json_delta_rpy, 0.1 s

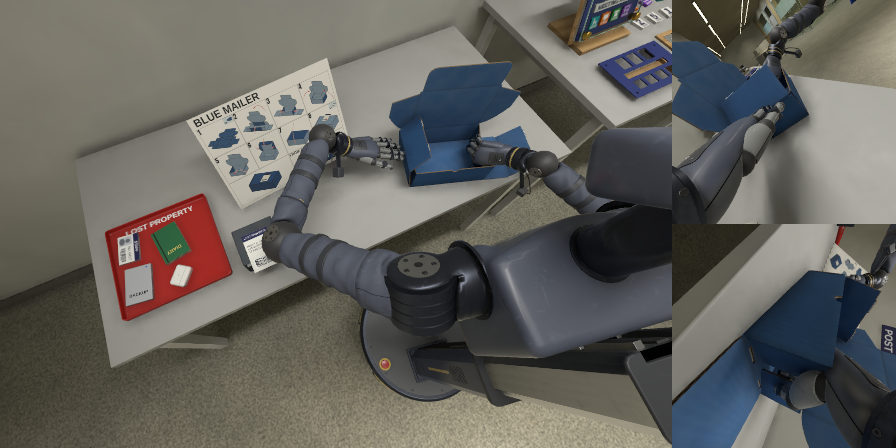R 508 -227 42, 83 -20 -52, 17 98 -10, 0, tips 16 39 124, 22 52 126, 4 50 125, -12 48 121, -28 48 109. L 512 134 52, -2 -23 -97, 6 97 -23, 29, tips 56 -104 74, 27 -144 96, 5 -151 105, -17 -145 98, -40 -124 84. Base. Camera 21 371 880, 37 -9 -92, -25 -97 -1

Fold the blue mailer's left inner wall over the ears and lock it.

{"left": {"position": {"x": 1.1, "y": 14.6, "z": -3.6}, "rotation": {"roll": 0.6, "pitch": -0.2, "yaw": 0.5}, "grip": 0.31}}
